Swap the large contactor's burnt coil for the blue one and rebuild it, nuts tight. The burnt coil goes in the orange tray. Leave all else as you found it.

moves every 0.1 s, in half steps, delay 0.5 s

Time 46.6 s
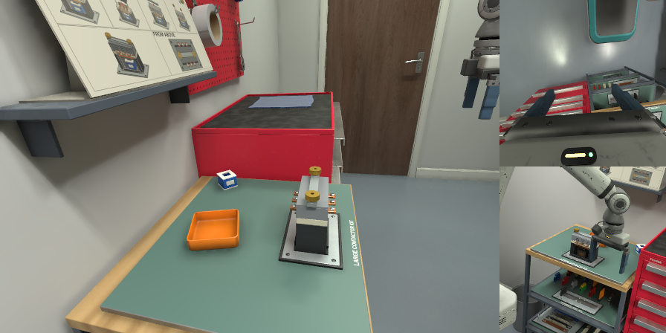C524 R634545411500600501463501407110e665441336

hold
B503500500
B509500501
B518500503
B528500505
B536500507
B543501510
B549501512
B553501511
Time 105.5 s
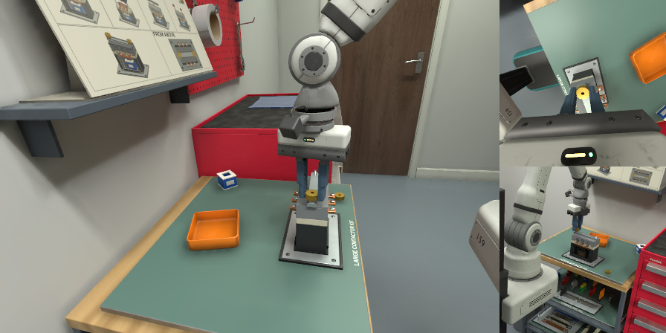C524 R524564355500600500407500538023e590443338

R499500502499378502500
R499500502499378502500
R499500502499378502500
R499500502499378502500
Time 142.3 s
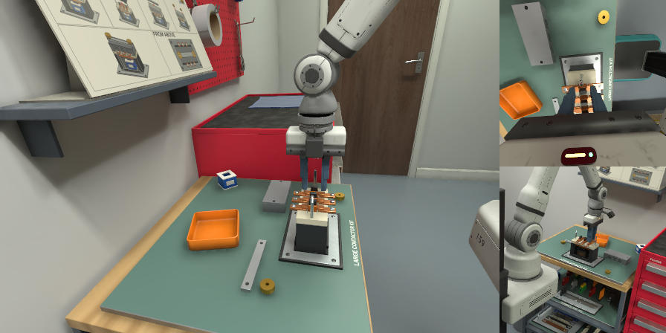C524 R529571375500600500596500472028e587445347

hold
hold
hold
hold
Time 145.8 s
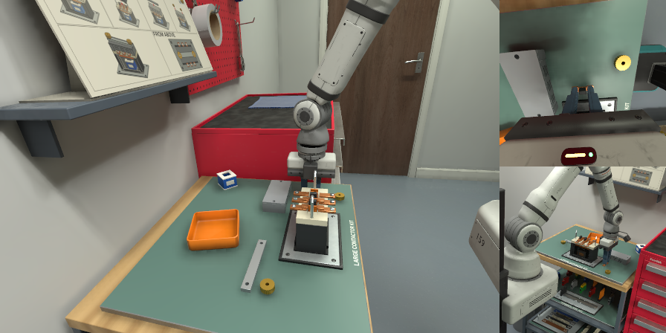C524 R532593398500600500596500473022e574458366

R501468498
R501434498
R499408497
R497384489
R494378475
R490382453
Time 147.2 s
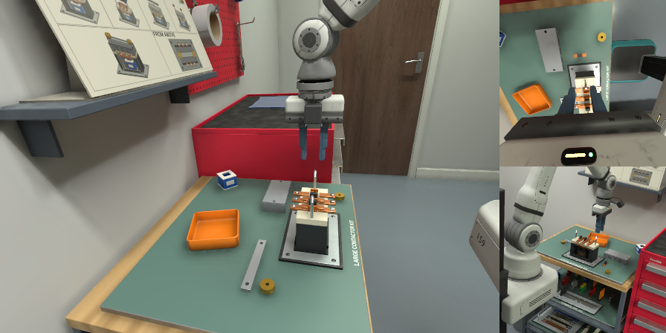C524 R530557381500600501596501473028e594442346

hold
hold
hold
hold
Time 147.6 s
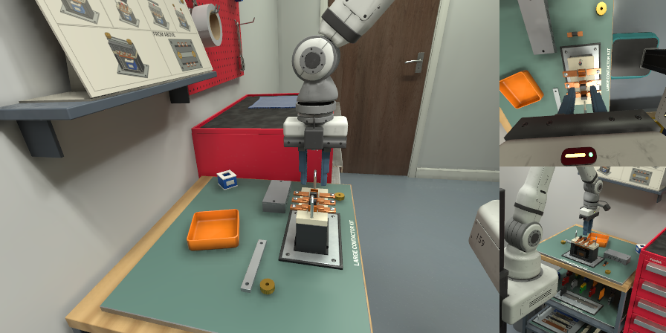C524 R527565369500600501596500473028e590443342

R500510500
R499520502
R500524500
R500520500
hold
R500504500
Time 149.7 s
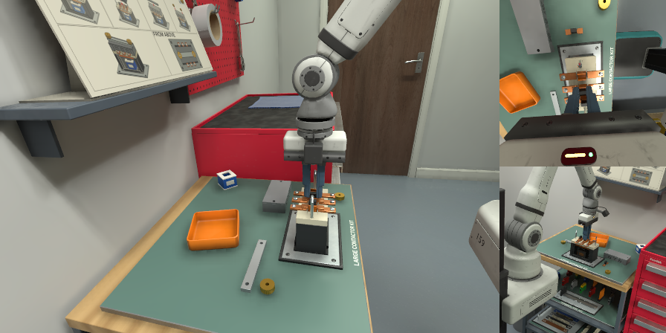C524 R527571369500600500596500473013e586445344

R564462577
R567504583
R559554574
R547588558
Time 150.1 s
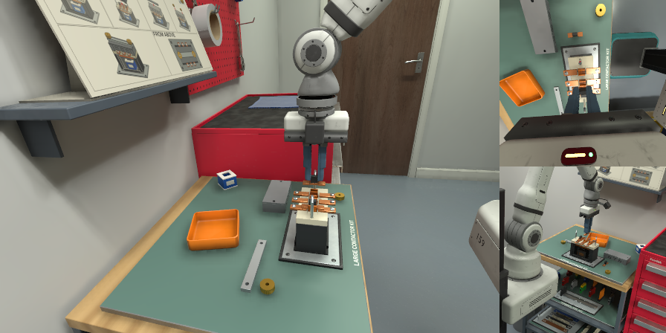C524 R528559370499600500596501473013e592442342

R532610537
R521618524
R511612513
R506600506
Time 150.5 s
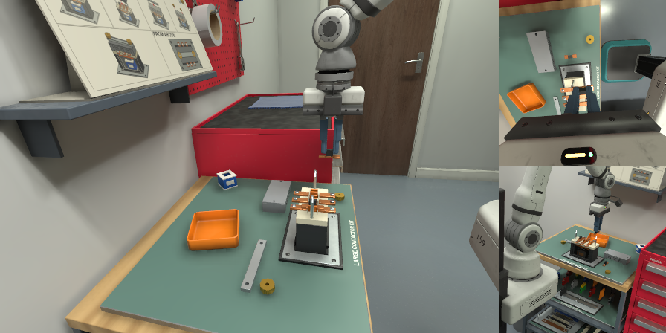C524 R540554385499600500596501473013e602440343

R503580499
R501562498
R500542500
R500526500
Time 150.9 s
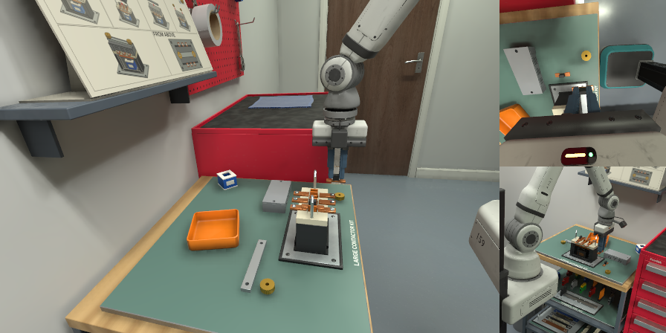C524 R546576392500600500596500473013e593444353

R500512500
hold
hold
R500500500500500500515
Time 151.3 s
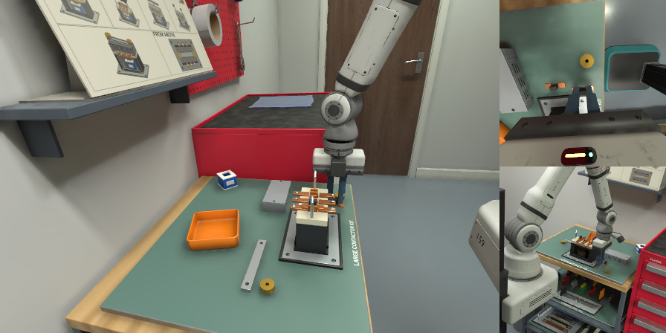C524 R546591392500600500596500473013e583451362

hold
hold
hold
hold
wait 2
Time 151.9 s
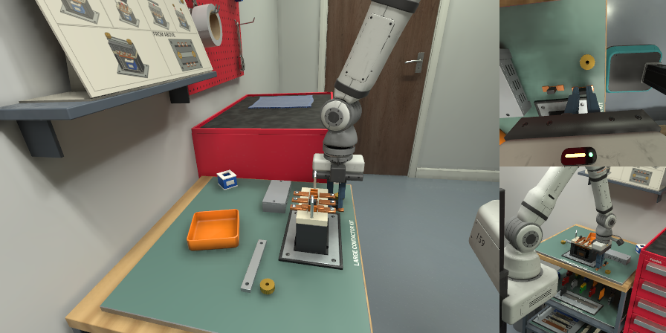C524 R546594392500600500596500473013e580453364

hold
R500488500
R500470500
R500442500
R498418499
R496396495
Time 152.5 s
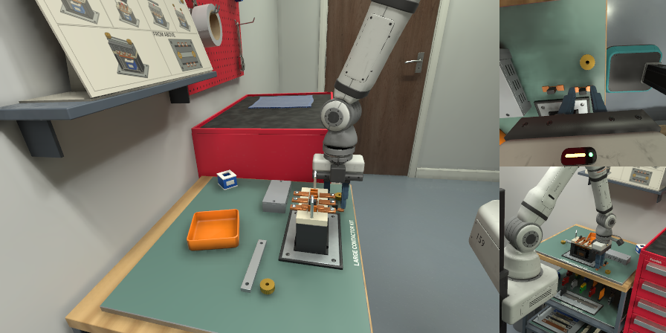C524 R546594392500600500596500473028e580453364

R491386488
R481384473
R470394457
R453422433
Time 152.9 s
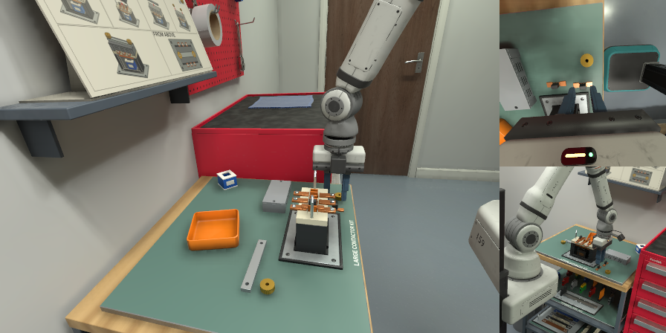C524 R546586392500600501596500473028e584450361

R443456416
R436498407
R438528411
R448546426
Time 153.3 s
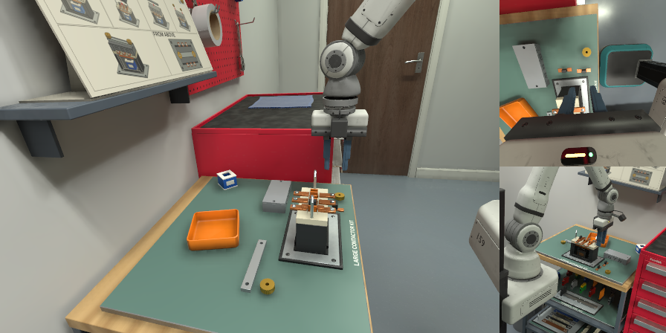C524 R544564389500600501596501473028e597442349

R461550445
R475542467
R488530484
R497516494
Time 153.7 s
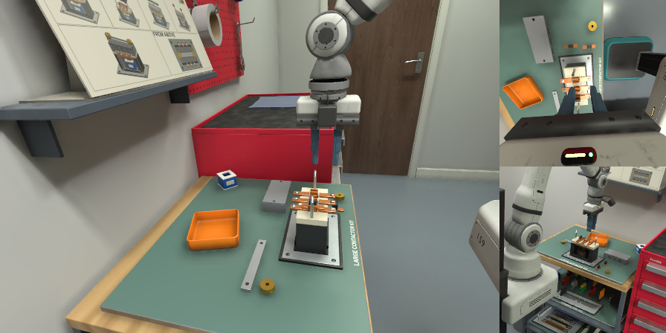C524 R533557372500600501596500473028e599440341

hold
hold
hold
hold
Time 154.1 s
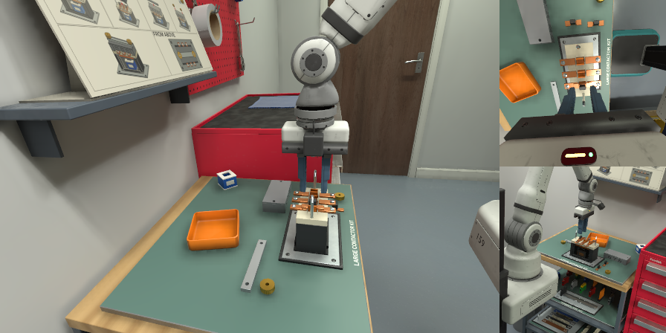C524 R525565362500600501596500473028e590443340

R500508500
R501518498
R501524498
R501520498
R500512500
hold
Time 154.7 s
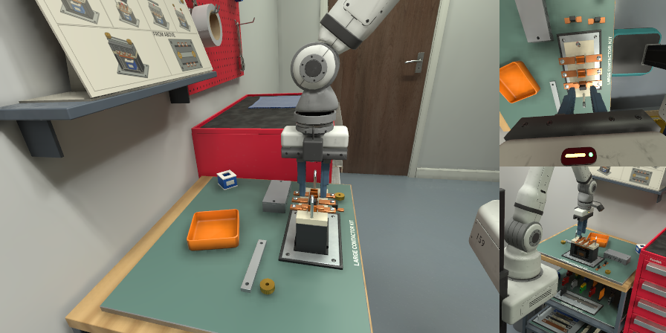C524 R525567362500600500596500473028e588443340

hold
R500498500500500500472
hold
R500500500
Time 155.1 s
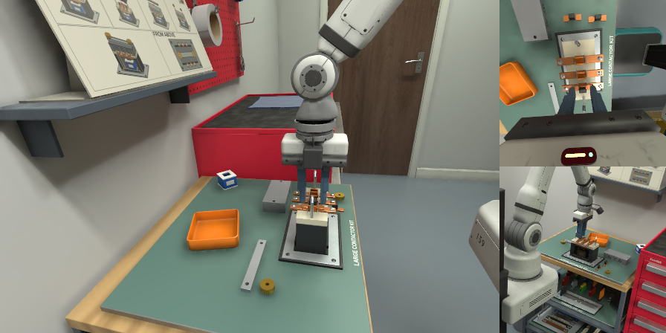C524 R525570362500600500596500473028e586444341

hold
hold
hold
hold
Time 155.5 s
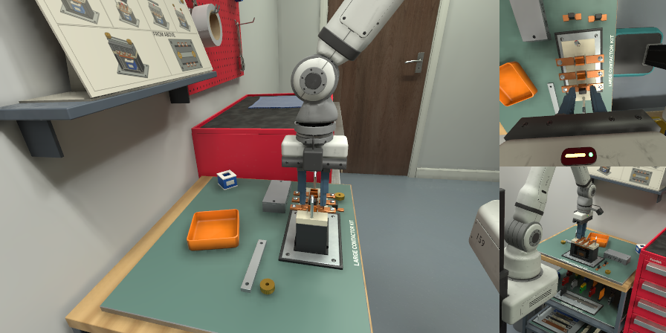C524 R525571362500600500596500473022e585445341

hold
R500486500
R498468499
R494436494
R486414485
R465418465
R448448446
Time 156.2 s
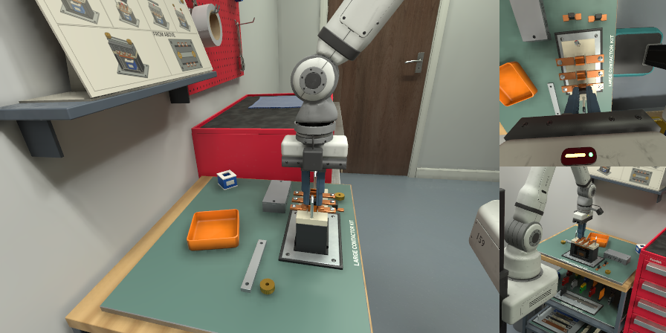C524 R525571362500600500596500473013e585445341

R438506436
R438558439
R452600451
R465618465
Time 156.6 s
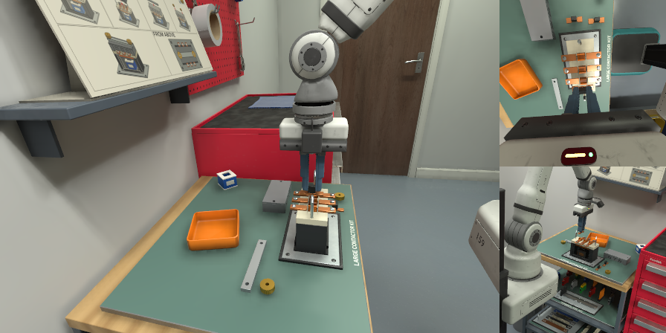C524 R524560360500600500596500473013e592442339

R482622480
R492614491
R498594496
R499574497
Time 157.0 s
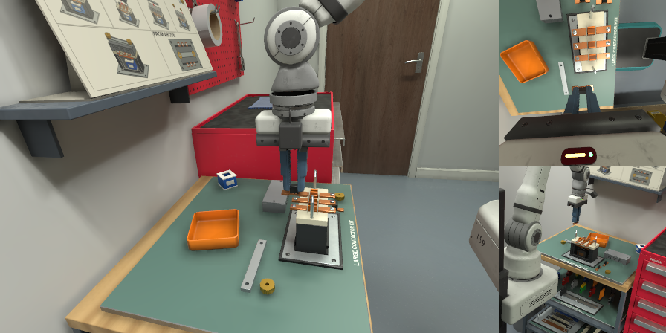C524 R513558349500600501596500473013e586444336

R501550498
R503532499
R502514501
hold
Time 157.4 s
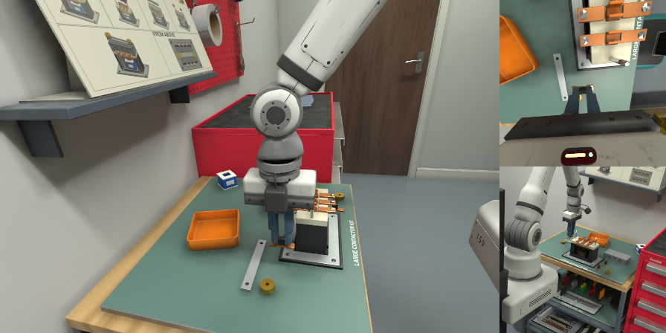C524 R508581344500600500596500473013e568453336

hold
R500500500502500501515
hold
hold
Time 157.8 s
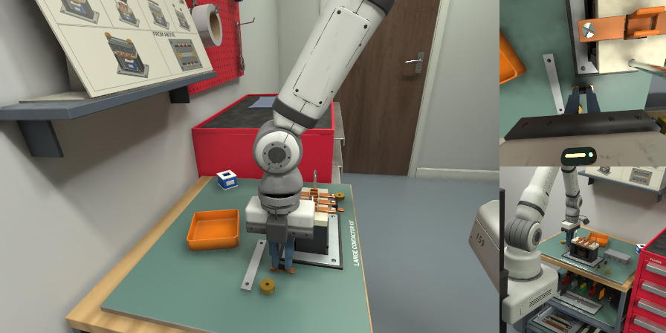C524 R508593344500600500596500473013e561458337

hold
hold
hold
hold
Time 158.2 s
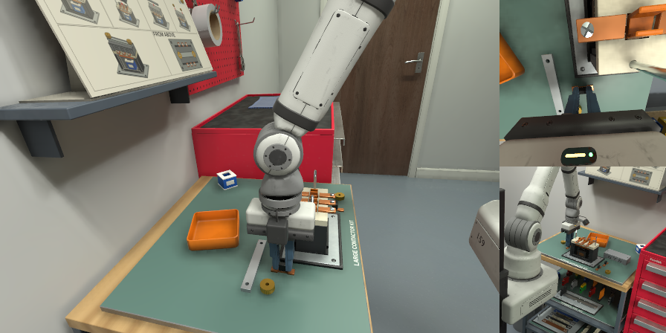C524 R508593344500600500596500473013e561459337

hold
R500484500500500500540
R500464500500500500540
R501428503500500500540
R503400506500500500540
R510378515500500500540
R520372525498500499540
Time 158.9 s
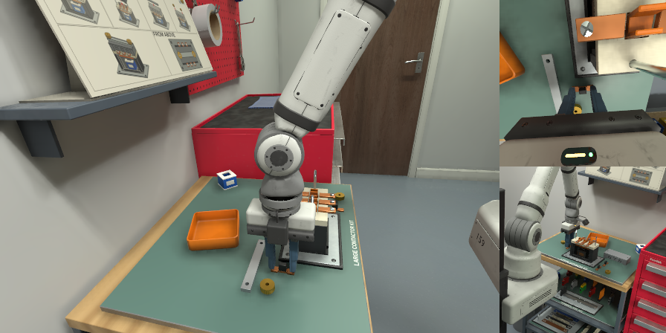C524 R508593344499600501596501473028e561459337

R536382546498500499540
R552406565500500500533
R566460582
R571512588
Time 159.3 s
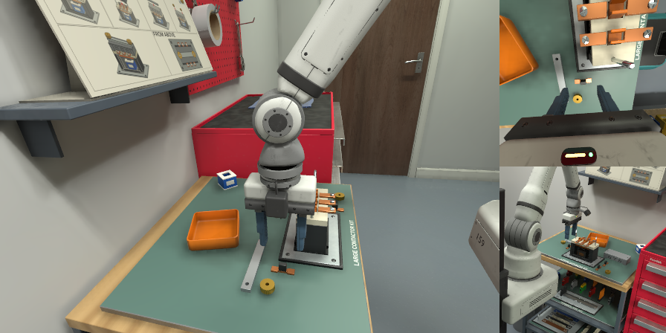C524 R508578345499600501596501473059e569453336

R558554575
R540570551
R520564525
R508544509
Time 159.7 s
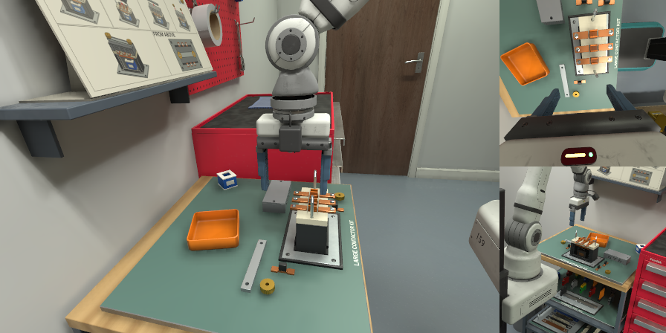C524 R516557355499600500596501473095e587443337

R501520503
hold
hold
R500500500
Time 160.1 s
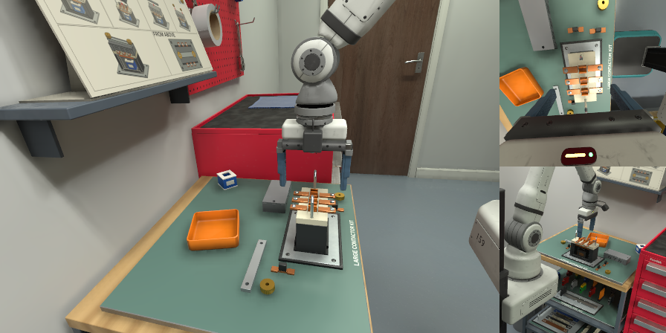C524 R527567368499600500596501473105e590443342

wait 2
R501514498
R503526499
R502532501
R500526500
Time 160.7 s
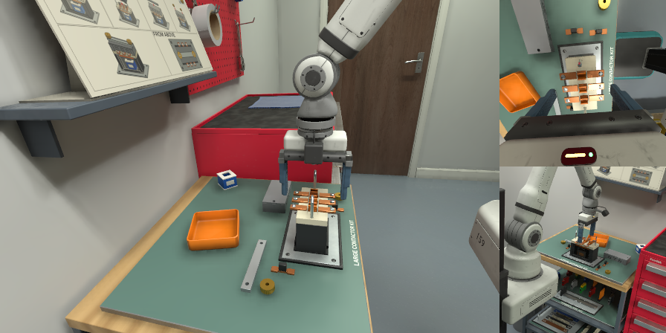C524 R527571369499600501596501473105e586445344

R500514500
hold
hold
R500500500500500500474
hold
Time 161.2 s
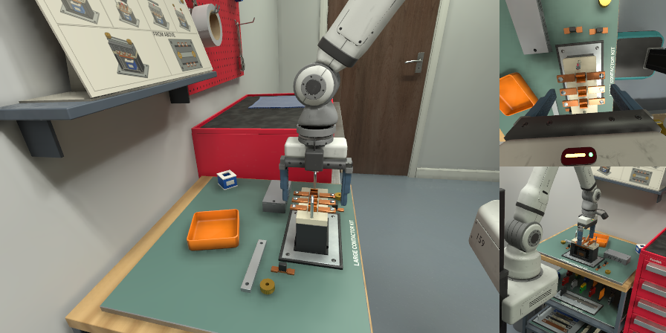C524 R527575369500600501596501473105e584446345

hold
hold
hold
hold
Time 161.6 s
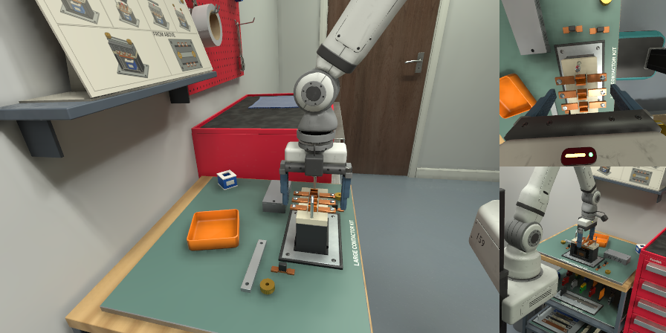C524 R527577369499600501596501473105e582447346

R500500500500500500491
hold
hold
R500486500
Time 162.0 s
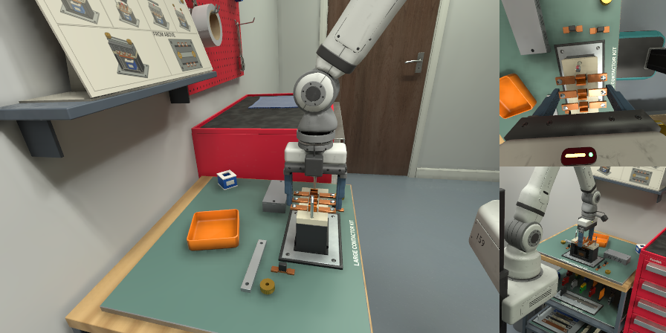C524 R527577369499600501596501473087e582447346

R500470500
R500440500
R500416500
R500402500
R500404493
R493418468
R489436436
R486464404
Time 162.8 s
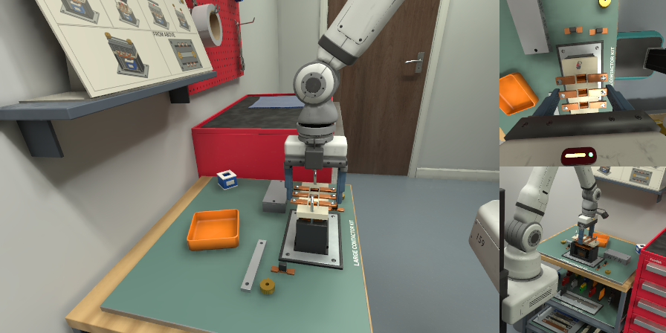C524 R527571369499600501596501473087e586445344

R486490385
R485522383
R484550389
R486578404
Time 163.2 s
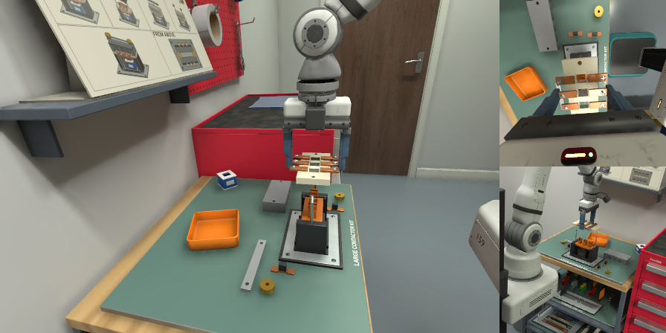C524 R527553366499600501596501473087e597440339

R491598421
R494612443
R497618461
R499614478
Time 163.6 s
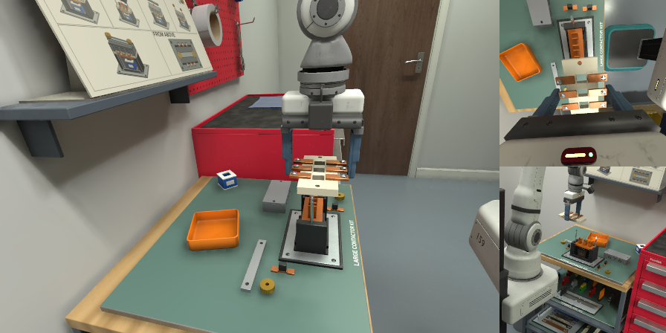C524 R524550346499600501596501473087e600439332

R500604488
R500586496
R500566500
R502544501
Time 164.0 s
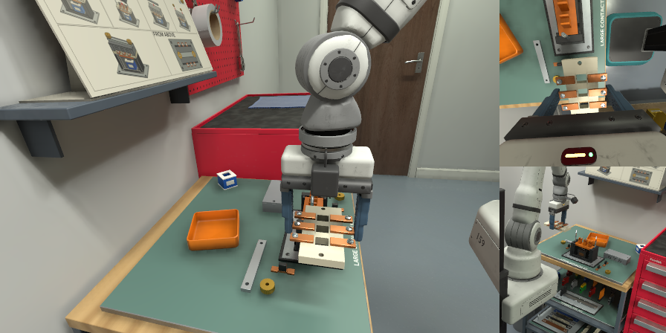C524 R522568329500600501596501473087e587443329

R502526501
R502512501
hold
hold
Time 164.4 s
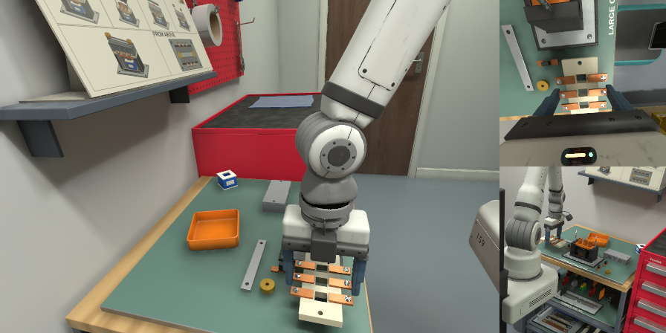C524 R521589326500600500596501473087e571451327

R500500500500500500518
hold
hold
hold
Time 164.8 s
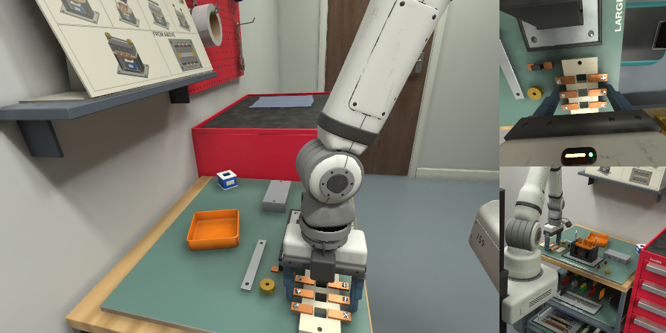C524 R521595326499600500596501473087e565455327

hold
hold
hold
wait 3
R500486500500500500460
